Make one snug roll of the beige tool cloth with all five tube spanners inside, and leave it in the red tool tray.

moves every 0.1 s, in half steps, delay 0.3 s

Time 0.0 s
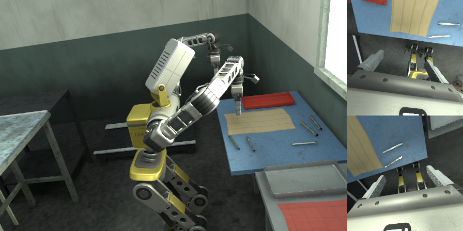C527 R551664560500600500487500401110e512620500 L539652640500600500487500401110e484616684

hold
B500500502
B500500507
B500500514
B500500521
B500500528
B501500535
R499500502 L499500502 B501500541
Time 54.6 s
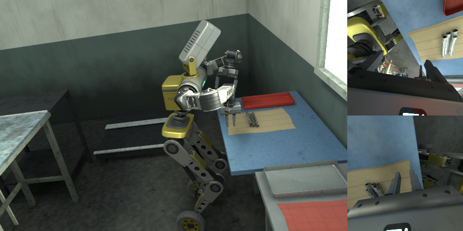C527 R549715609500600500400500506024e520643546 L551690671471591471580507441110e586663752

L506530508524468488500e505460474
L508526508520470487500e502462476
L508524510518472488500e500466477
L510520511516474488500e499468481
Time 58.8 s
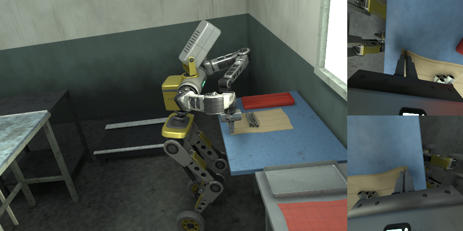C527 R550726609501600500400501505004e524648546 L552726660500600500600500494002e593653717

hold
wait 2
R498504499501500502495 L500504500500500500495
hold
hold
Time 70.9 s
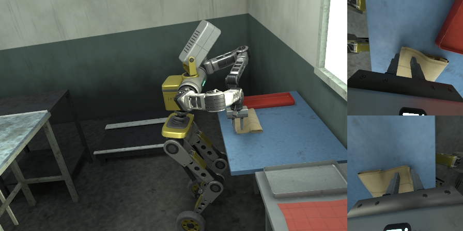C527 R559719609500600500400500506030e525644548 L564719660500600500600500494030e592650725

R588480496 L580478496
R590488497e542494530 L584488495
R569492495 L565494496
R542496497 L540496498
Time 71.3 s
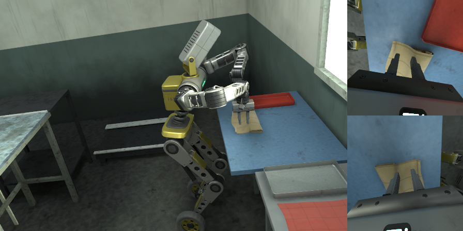C527 R572712608500600500400500506030e529642551 L575712659500600500600500494030e591648729

R519498499 L518498501
hold
L500500500
hold
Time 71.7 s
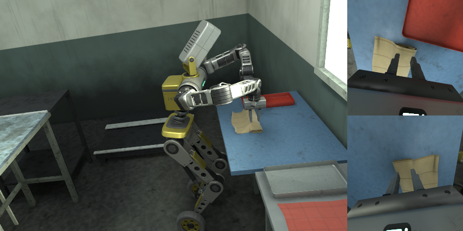C527 R582711607500600500400500506030e534642555 L585711659500600500600500494030e591649730

hold
hold
hold
R500502500500500500540 L498502499500500500540
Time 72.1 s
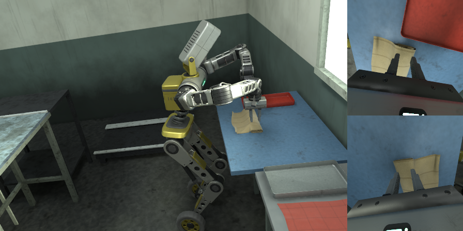C527 R582711607500600500400500506030e534642555 L585711659500600500600500494030e591649730

R498510499500500500540 L498508499500500500540
R498520499500500500540 L499520498500500500540
R499536498500500500523 L499536498500500500515
R499548498 L499550498
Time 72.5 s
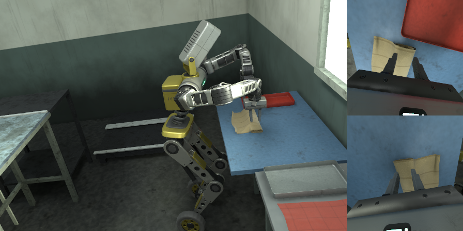C527 R582712607500600500400500505062e534642555 L585712659500600500600500494070e591650730

R499552498 L498552499
R500546500 L498546499e504516493
R500532500 L500532500
R500518500 L502518501
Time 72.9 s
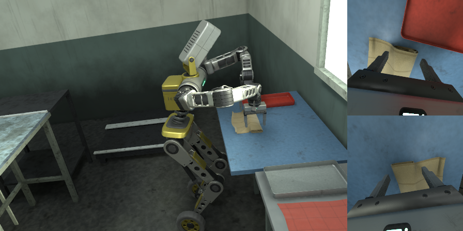C527 R582721607500600500400500506085e536647554 L585721658500600500600500494085e593654729

R500508500 L500508500
R500502500 L500502500
hold
hold
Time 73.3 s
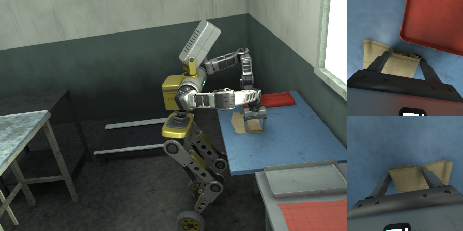C527 R582726607500600500400500505085e537649554 L585726658500600500600500494085e593656728

R500500500500500500460 L500500500500500500460
R500500500500500500460 L500500500500500500460
R500500500500500500460 L500500500500500500460
R500500500500500500490 L500500500500500500490
R500500500500500500490 L500500500500500500490
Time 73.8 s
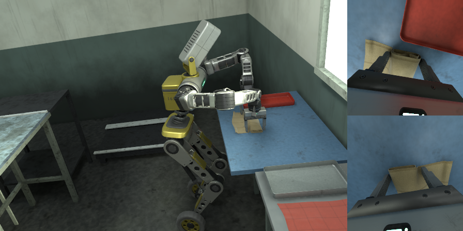C527 R582726607500600500400500505053e537649554 L585726658500600500600500494049e593656728

R500500500500500500490 L500500500500500500490
R500500500500500500490 L500500500500500500490
R500500500500500500490 L500500500500500500492
R500500500500500500490 L500500500500500500493
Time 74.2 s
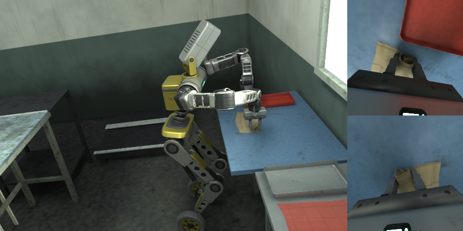C527 R582726607500600500400500505026e537649554 L585726658500600500600500494016e593656728

R500500500500500500492 L500500500500500500495
R500500500500500500492
hold
hold
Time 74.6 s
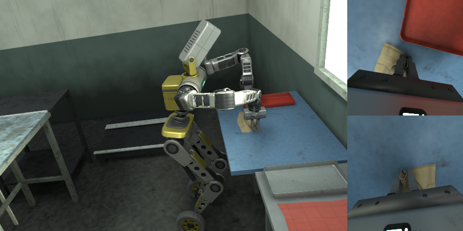C527 R582726607500600500400500505008e537649554 L585726658500600500600500494007e593656728

hold
hold
hold
hold
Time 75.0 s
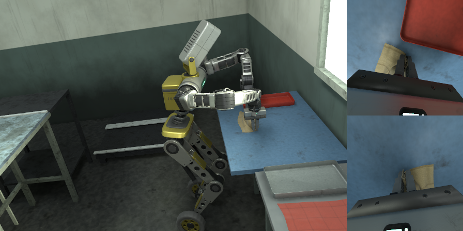C527 R582726607500600500400500505008e537649554 L585726658500600500600500494007e593656728

hold
hold
hold
hold
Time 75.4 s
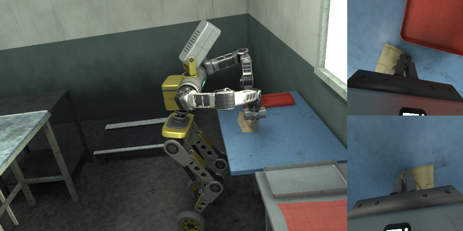C527 R582726607500600500400500505008e537649554 L585726658500600500600500494007e593656728

hold
hold
hold
hold
hold
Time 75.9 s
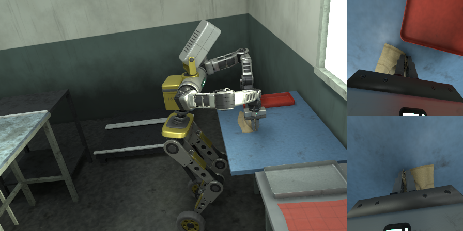C527 R582726607500600500400500505008e537649554 L585726658500600500600500494007e593656728

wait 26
R501500498500500500497
hold
hold
hold
